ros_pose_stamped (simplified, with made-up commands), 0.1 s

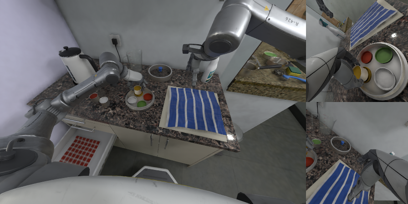R 551 -112 1086, 0 0 -100, 100 0 0, 104, tips 9 -10 133, 25 112 135, 7 113 135, -11 113 131. L 588 168 932, 23 8 -97, -31 95 1, 42, tips 14 -20 134, 25 -77 135, 6 -80 135, -11 -73 131. Base. Camera 132 11 1379, 63 8 -77, 13 -99 0
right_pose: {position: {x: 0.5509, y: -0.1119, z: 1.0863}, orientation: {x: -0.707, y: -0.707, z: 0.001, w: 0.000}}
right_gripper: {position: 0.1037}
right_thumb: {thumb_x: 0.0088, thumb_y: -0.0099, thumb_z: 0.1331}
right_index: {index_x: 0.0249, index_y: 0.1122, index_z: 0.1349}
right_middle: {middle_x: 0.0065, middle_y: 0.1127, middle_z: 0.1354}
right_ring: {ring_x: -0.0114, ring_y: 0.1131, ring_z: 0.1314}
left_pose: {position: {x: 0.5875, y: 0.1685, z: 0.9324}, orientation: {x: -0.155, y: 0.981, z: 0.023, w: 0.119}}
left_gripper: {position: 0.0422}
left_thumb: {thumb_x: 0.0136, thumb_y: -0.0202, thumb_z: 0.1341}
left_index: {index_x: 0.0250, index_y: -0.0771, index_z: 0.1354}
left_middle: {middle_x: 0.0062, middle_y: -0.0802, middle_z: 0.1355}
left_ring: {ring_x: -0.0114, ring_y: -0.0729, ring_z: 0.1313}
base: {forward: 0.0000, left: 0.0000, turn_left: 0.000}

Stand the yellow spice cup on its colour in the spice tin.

right_pose: {position: {x: 0.5509, y: -0.1119, z: 1.0862}, orientation: {x: -0.707, y: -0.707, z: 0.001, w: 0.000}}
left_pose: {position: {x: 0.5876, y: 0.1687, z: 0.9217}, orientation: {x: -0.155, y: 0.980, z: 0.023, w: 0.120}}
left_gripper: {position: 0.0275}
left_thumb: {thumb_x: 0.0136, thumb_y: -0.0317, thumb_z: 0.1320}
left_index: {index_x: 0.0245, index_y: -0.0706, index_z: 0.1339}
left_middle: {middle_x: 0.0062, middle_y: -0.0762, middle_z: 0.1340}
left_ring: {ring_x: -0.0111, ring_y: -0.0711, ring_z: 0.1312}
